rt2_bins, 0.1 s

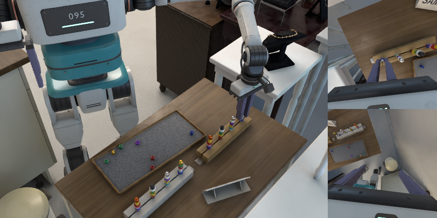R 426 -200 384, 0 0 -100, 0 -100 0, 128. L 423 490 60, 0 0 -100, 30 -96 0, 18. Camera 1153 -35 966, -66 21 -72, 30 95 0

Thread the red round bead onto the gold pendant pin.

0 128 128 128 128 128 128 0 128 128 139 128 128 128 219
